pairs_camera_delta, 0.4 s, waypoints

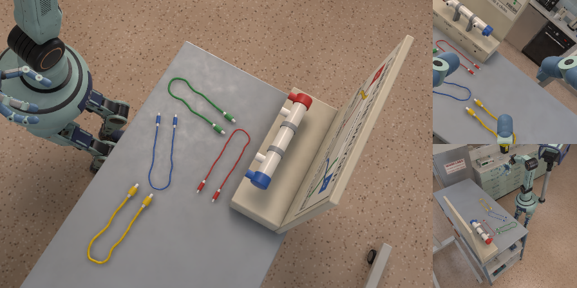R -415 -92 985, 91 33 25, -24 91 -35, 85, tips 0 -56 146, 41 24 147, -41 24 147. Base. Camera 1393, 7 -30 -95

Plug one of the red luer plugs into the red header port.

position x=+22 y=+42 z=+43 rotation rx=+4.9 ry=-16.1 rz=-8.9 grip=-34 thumb thumb_x=+0 thumb_y=+18 thumb_z=+0 index index_x=-16 index_y=-10 index_z=+0 middle middle_x=+16 middle_y=-10 middle_z=+0 | base forward=+0 left=+0 turn_left=+0.0
